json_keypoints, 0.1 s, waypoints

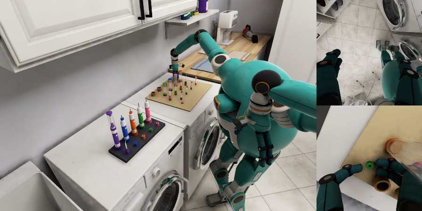R 154 -771 17, 1 -2 -100, 13 99 -2, 26, tips 0 -22 130, 12 21 131, -12 21 131. L 246 312 277, 0 1 -100, 0 -100 -1, 126, tips 0 75 145, 12 -74 147, -12 -74 147. Base. Camera 630 694 772, -17 -81 -55, -97 25 -7
{"right": {"points": [152.3, -769.0, 137.3, 150.8, -794.1, 17.6, 157.0, -748.1, 16.9], "thumb": [0.0, -22.4, 129.8], "index": [11.5, 21.2, 130.5], "middle": [-11.5, 21.1, 131.0]}, "left": {"points": [245.9, 310.9, 397.1, 246.2, 238.9, 276.5, 245.8, 385.0, 277.8], "thumb": [0.0, 75.1, 145.4], "index": [11.5, -74.1, 146.5], "middle": [-11.5, -74.1, 146.5]}, "base": [0.0, 0.0, 0.000]}

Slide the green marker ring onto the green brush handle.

{"right": {"points": [151.7, -769.4, 133.4, 150.9, -794.1, 13.7, 156.5, -747.6, 13.2], "thumb": [0.0, -22.5, 129.8], "index": [11.5, 22.0, 131.3], "middle": [-11.5, 20.3, 130.8]}, "left": {"points": [245.9, 311.3, 397.5, 246.1, 239.4, 276.8, 245.8, 385.4, 278.1]}, "base": [0.2, 0.5, 0.000]}
